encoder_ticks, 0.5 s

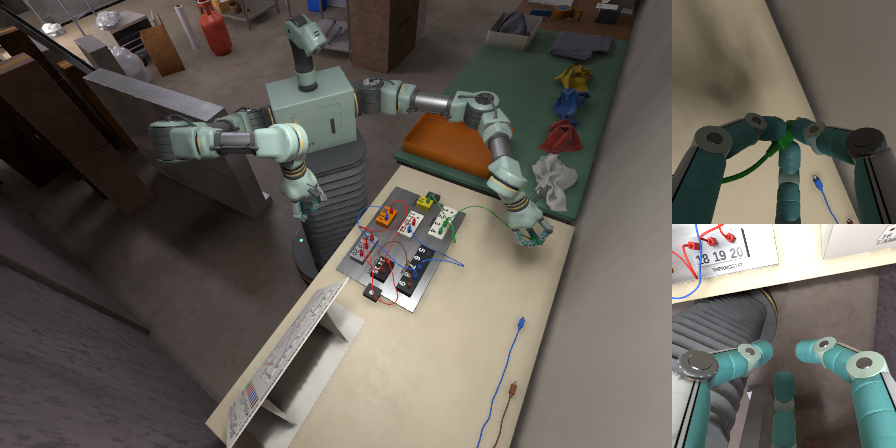R joints 126 30 -104 105 -93 106 -53, 437 -120 299, 0 0 -100, 0 -100 0, 23, tips 0 -19 146, 17 9 147, -17 10 147. L joints 95 53 -101 76 -146 85 52, 653 511 133, 41 42 -81, 56 58 59, 9, tips 0 15 146, 12 0 144, -11 -1 142. Torso joints 338. Base. Camera 990 -120 947, -59 8 -80, 27 96 -10
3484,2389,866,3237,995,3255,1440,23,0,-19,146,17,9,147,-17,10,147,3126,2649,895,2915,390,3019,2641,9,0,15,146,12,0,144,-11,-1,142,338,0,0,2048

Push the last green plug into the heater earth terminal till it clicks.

3484,2389,866,3236,995,3255,1440,23,0,-19,146,17,9,147,-17,10,147,3205,2639,883,2937,434,3164,2605,0,0,14,145,-5,3,134,5,2,133,338,0,0,2048
